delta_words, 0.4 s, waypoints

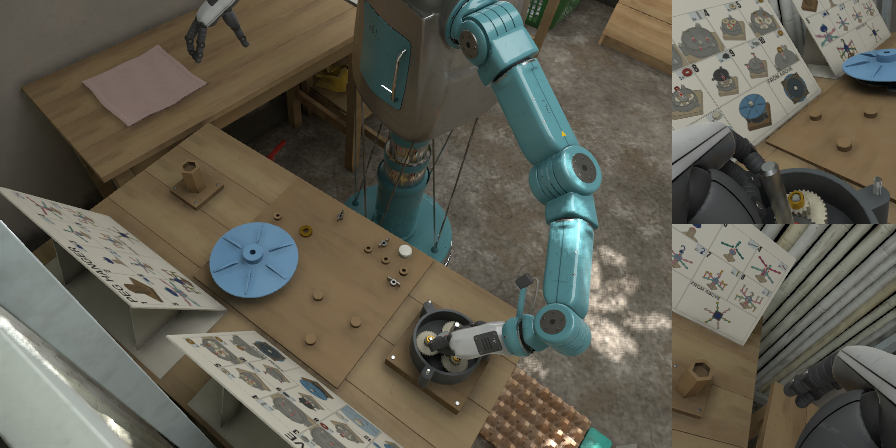R -260 662 973, 0 100 0, -88 0 -48, 96, tips 15 -12 123, 21 106 124, 4 106 125. L 226 871 364, -19 87 45, 92 0 39, 21, tips 16 -22 106, 17 -72 108, 6 -44 70. Camera 973, 1 81 58, 100 -1 0

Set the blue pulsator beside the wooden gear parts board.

R right 0 tipaway 0 L up 81 tipaway 0 open 1t500500500i500500500m500500504
